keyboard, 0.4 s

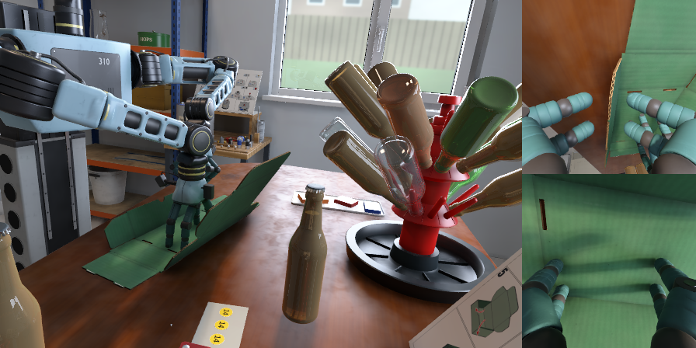R -136 372 732, 1 100 0, 31 0 95, 108, tips 19 -62 131, 19 62 131, -19 62 131, -19 -62 131. L -167 329 933, 0 95 -30, 90 -14 -41, 33, tips 19 25 110, 19 -24 109, -19 -24 109, -19 25 110. Base. Camera 1136, 2 29 96, 100 -7 0

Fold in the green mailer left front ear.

R> x15 thumb 0 0 2 L> d29 f35 w46 k3 e2 j7
